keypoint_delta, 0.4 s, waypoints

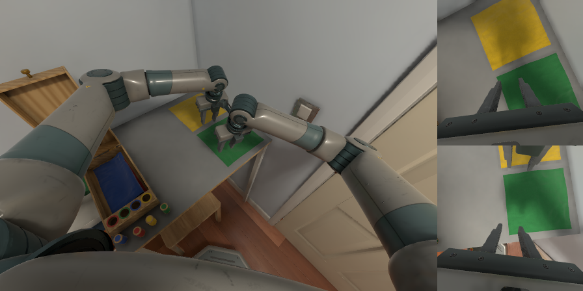R 29 561 426, -16 96 21, 90 6 43, 45. L -51 566 599, -17 96 21, 90 6 44, 48. Base. Head 10 52. Camera 677, 0 79 61, 100 0 0

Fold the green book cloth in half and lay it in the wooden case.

R563543554500503480499497513 L536543539497497514503505482 B500500500 E499500
